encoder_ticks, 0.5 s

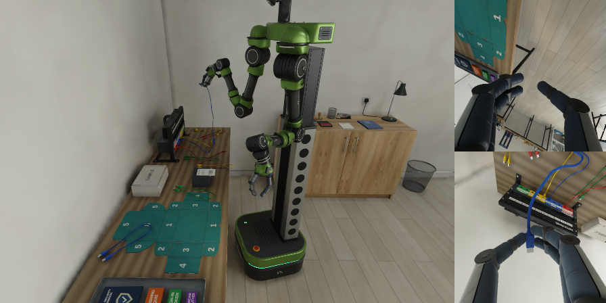R joints 53 9 145 -6 -87 -146, 377 -567 1288, 53 -25 -81, -10 93 -35, 7, tips 0 -14 144, 12 9 146, -12 11 146. L joints 33 -23 128 -28 -111 -35, 282 427 991, 33 34 -88, -94 6 -33, 22, tips 0 20 146, 12 -19 147, -12 -19 147. Torso joints 776. Base. Camera 637 1314 1706, -20 -86 -46, -97 23 -1
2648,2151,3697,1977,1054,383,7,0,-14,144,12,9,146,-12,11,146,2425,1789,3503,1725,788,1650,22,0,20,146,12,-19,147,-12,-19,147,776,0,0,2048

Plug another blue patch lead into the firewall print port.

2973,2212,3685,2324,905,409,0,0,-2,139,12,-1,142,-12,0,142,2425,1789,3503,1725,788,1650,22,0,20,146,12,-19,147,-12,-19,147,776,0,0,2048
